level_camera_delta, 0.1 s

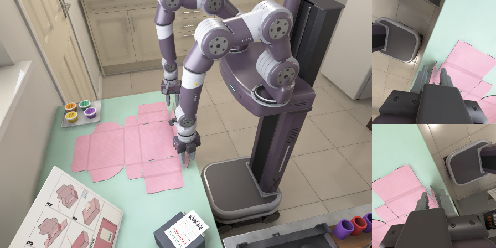R -91 776 991, 0 100 0, 100 0 -6, 32. L -20 776 636, -1 100 0, -90 -1 -44, 33. Base. Camera 833, -2 68 73, 100 3 0

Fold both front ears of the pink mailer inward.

R496516499500500501500 L497517499500500500500 B500500500
